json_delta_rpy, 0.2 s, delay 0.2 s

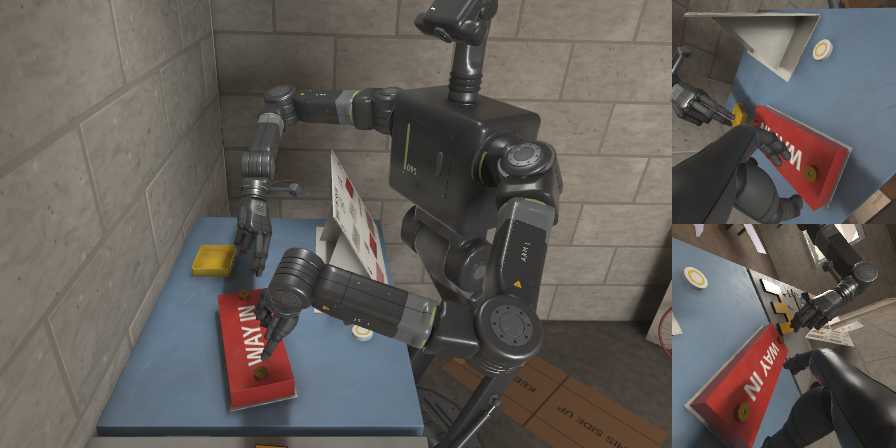R 438 -127 145, 40 9 -91, 8 99 13, 96, tips 15 -12 123, 23 106 124, 6 106 125, -10 40 66, -21 39 60. L 489 133 133, 42 -8 -90, 54 82 18, 44, tips 15 -17 124, 24 -76 125, 6 -76 125, -10 -40 66, -22 -39 60. Base. Camera 707 760 750, -42 -77 -49, -88 47 3

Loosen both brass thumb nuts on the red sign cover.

{}
